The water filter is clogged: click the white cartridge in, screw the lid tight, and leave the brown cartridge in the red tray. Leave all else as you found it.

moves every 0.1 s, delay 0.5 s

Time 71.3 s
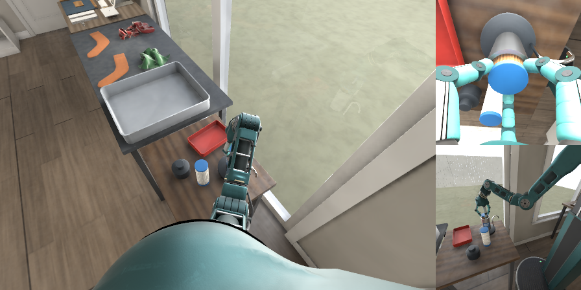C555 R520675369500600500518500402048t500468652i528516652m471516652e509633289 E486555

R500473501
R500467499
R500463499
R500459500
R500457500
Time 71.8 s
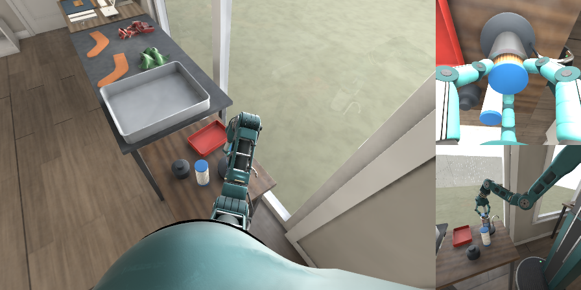C555 R520674368500600499518499402048t500468651i527516652m471516652e509633288 E486555

R499457501
R492460506500499500500
R482467514500498500500
R471485524500497500500
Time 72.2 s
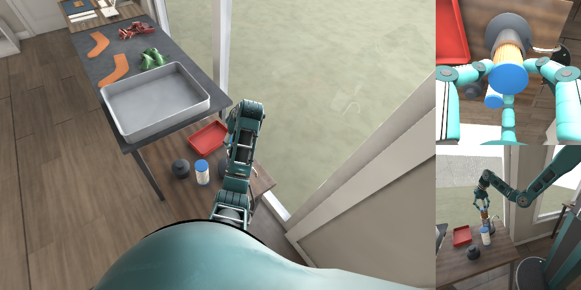C555 R520659369500600500518500402048t500468651i527516652m471516652e510631293 E486555

R463504530499495500500
R462520530500495500500
R464528528501495500500
R467534526501495500500
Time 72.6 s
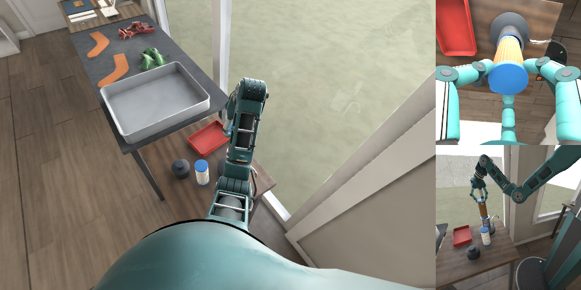C555 R518643371500600500519500402048t500468651i527516652m471516652e510625300 E486555

R468534526501495500500
R468534526501495500500
R469533525501495501500
R476531520501496501500
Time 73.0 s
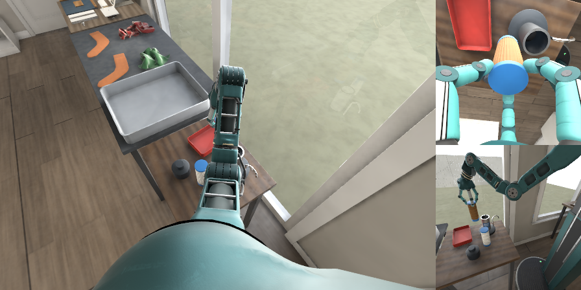C555 R504645382500600499525499403048t500468651i527516652m471516652e505619307 E486555

R484525513
R493515506
hold
hold
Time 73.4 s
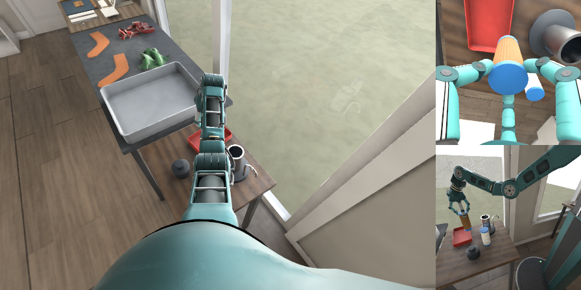C555 R490660393500600499532499405048t500468651i527516652m471516652e498614311 E486555

hold
hold
hold
R500508500
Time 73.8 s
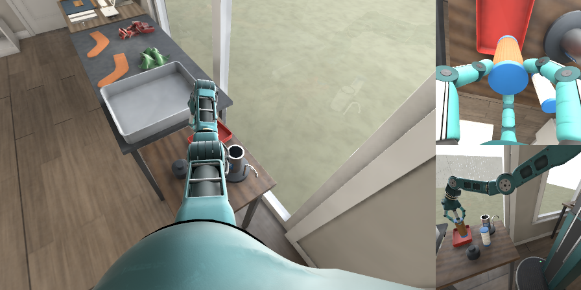C555 R484668398500600499534499406048t500468651i527516652m471516652e495608316 E486555

R500517500
R500523499
R500523500
R500521500
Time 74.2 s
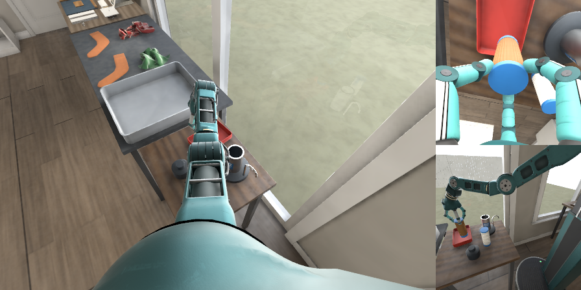C555 R485668398500600500534500406048t500468651i527516652m471516652e495608315 E486555

R500518500
R500511500
hold
hold
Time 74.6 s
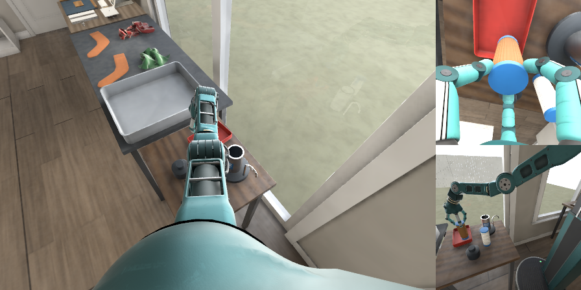C555 R485676398500600500534500406048t500468651i527516652m471516652e494607316 E486555

hold
Rt500520492i472485486m529483485
R500501500t500507498i490494497m511494497
R500500500t500499500i500500501m500500501
